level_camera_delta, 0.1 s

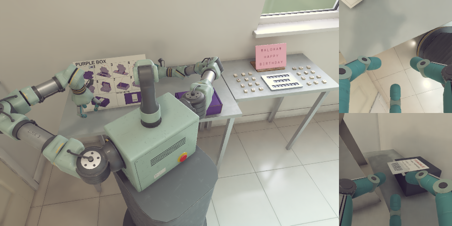R -171 812 1176, -97 9 23, 24 50 83, 36, tips 0 -25 147, 23 13 147, -24 13 147. L -414 733 738, -7 99 16, 97 3 24, 50, tips 0 33 146, 28 -16 146, -28 -16 146. Base. Camera 1724, -1 72 70, 100 2 0

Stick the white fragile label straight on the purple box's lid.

R459521510500500500480t500512495i484491492m516491493 L500500500500500500501t500500500i500500500m500500500 B500500500
